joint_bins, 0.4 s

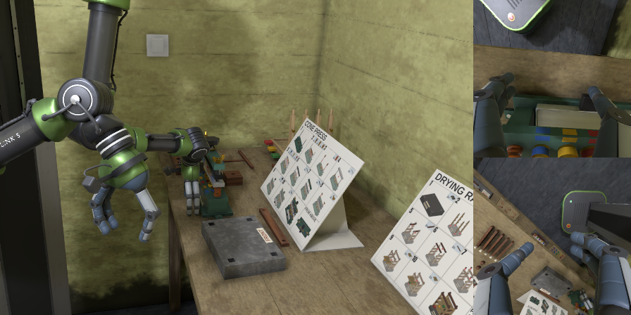R joints -36 -16 136 -19 -85 -154, 352 -67 276, 0 0 -100, -99 -11 0, 57, tips 0 -38 145, 12 37 146, -12 36 146. L joints 76 -20 97 -40 -60 -106, 85 494 27, 0 0 -100, -71 71 0, 115, tips 0 67 146, 12 -66 147, -12 -66 147. Torso joints 788. Base. Camera 874 -600 700, -46 81 -36, 86 51 5

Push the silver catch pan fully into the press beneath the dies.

128 128 128 128 128 128 116 128 128 128 128 128 128 128 128 128 125 131 126 128 126 130 235 128 129 127 128 128 128 128 128 128 128 128 128 128
